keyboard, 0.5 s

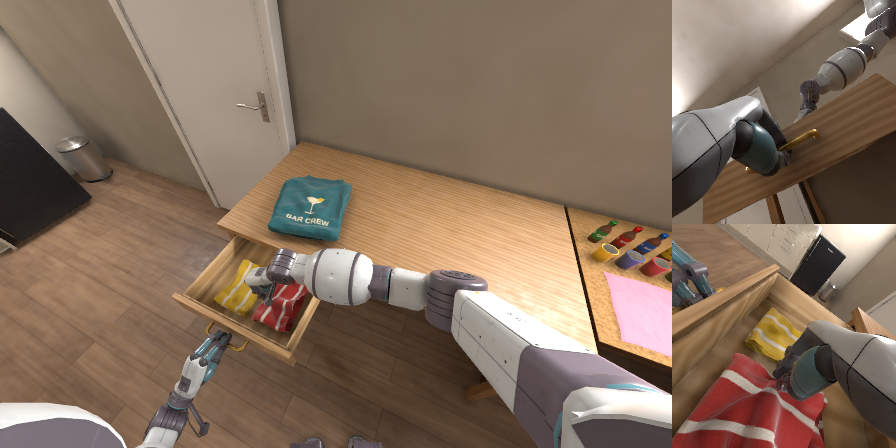R -254 837 399, 3 100 -1, -92 3 40, 0, tips 20 47 153, 34 60 154, 6 62 155. L -351 829 243, 40 25 88, -10 97 -23, 0, tips 21 -49 152, 28 -61 153, 7 -58 151. Base. Head 0 49. Camera 1546, 0 75 66, 100 0 0

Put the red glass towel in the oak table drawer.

R> a2 f1 j1 z34 thumb -3 -47 13 index 1 44 9 middle -1 34 6
